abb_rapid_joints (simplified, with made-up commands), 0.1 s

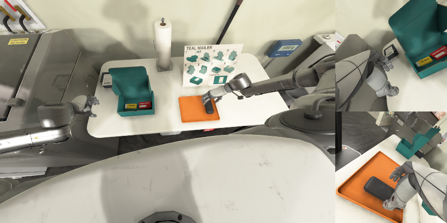R joints 46 77 -105 86 -12 33 49, 452 -410 803, 0 3 -100, 17 98 3, 72, tips 11 7 134, 25 95 136, 7 95 136, -11 96 132. L joints 47 84 -94 134 0 -53 101, 487 316 947, 7 0 -100, -100 5 -7, 59, tips 12 -13 134, 25 -88 135, 7 -89 135, -11 -89 131. Torso joints 827. Base. Head -13 64. Camera 115 -14 1505, 43 -10 -90, -23 -97 0
T_ROB_R: MoveAbsJ [46.2,76.8,-104.8,86.0,-11.9,32.9,49.4], v10, fine, tool0;
T_ROB_R: g_MoveTo 72.3;
T_ROB_R: Set_thumb [11.4,6.7,134.3];
T_ROB_R: Set_index [24.6,95.0,135.5];
T_ROB_R: Set_middle [6.6,95.3,135.7];
T_ROB_R: Set_ring [-11.2,95.8,131.6];
T_ROB_L: MoveAbsJ [46.6,83.7,-93.8,134.4,0.1,-53.3,100.9], v10, fine, tool0;
T_ROB_L: g_MoveTo 59.1;
T_ROB_L: Set_thumb [12.5,-13.2,133.9];
T_ROB_L: Set_index [24.7,-88.3,135.3];
T_ROB_L: Set_middle [6.6,-88.7,135.2];
T_ROB_L: Set_ring [-11.1,-88.6,131.2];
Set_torso [827.2];
Set_base [0.0,0.0,0.0];
Set_head [-13.0,63.7];

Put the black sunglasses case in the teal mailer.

T_ROB_R: MoveAbsJ [43.7,74.3,-103.7,83.3,-10.7,32.2,47.5], v150, fine, tool0;
T_ROB_R: g_MoveTo 72.4;
T_ROB_R: Set_thumb [11.8,6.7,134.3];
T_ROB_R: Set_index [24.6,95.1,135.5];
T_ROB_R: Set_middle [6.6,95.5,135.7];
T_ROB_R: Set_ring [-11.2,95.9,131.6];
T_ROB_L: MoveAbsJ [46.6,83.7,-93.8,134.4,0.0,-53.3,101.0], v10, fine, tool0;
T_ROB_L: g_MoveTo 59.0;
T_ROB_L: Set_thumb [12.7,-13.8,133.9];
T_ROB_L: Set_index [24.7,-88.4,135.3];
T_ROB_L: Set_middle [6.6,-89.4,135.2];
T_ROB_L: Set_ring [-11.1,-88.7,131.2];
